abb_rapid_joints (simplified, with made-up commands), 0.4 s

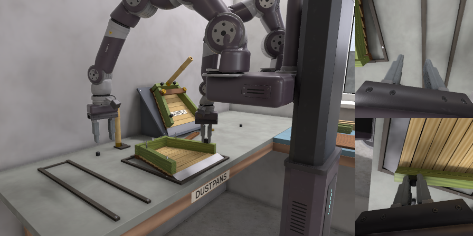R joints -32 19 78 77 -2 6 93, 286 -51 76, 0 -1 -100, 86 51 -1, 16. L joints 22 37 45 68 1 29 -37, 453 345 140, 1 -1 -100, 24 97 0, 44. Torso joints 829. Base. Camera -307 820 388, 64 -74 -20, -75 -66 0
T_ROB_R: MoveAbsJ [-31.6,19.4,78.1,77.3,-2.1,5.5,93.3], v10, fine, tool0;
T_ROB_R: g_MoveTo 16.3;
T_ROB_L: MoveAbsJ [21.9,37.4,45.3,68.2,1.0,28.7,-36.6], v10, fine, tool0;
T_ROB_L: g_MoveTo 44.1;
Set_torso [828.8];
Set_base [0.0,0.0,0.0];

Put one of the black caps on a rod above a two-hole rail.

T_ROB_R: MoveAbsJ [-31.5,23.1,78.3,74.4,-1.8,4.5,93.0], v40, fine, tool0;
T_ROB_R: g_MoveTo 0.0;
T_ROB_L: MoveAbsJ [21.8,37.7,45.0,67.9,0.9,29.0,-36.5], v10, fine, tool0;
